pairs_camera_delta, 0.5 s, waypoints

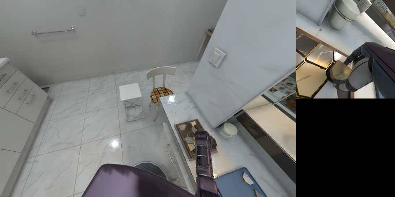R 388 306 668, 2 62 78, 100 1 -3, 23, tips 13 14 105, 13 62 106, 6 38 54, -8 36 48, -18 34 44. Base. Camera 767, 0 -62 -79

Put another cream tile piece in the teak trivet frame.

position x=+2 y=+3 z=+6 rotation rx=+0.0 ry=-0.5 rz=-0.6 grip=-15 thumb thumb_x=+0 thumb_y=+8 thumb_z=-1 index index_x=+1 index_y=-8 index_z=-2 middle middle_x=+0 middle_y=+0 middle_z=+0 ring ring_x=+0 ring_y=+0 ring_z=+0 little little_x=+0 little_y=+0 little_z=+0 | base forward=+0 left=+0 turn_left=+0.0
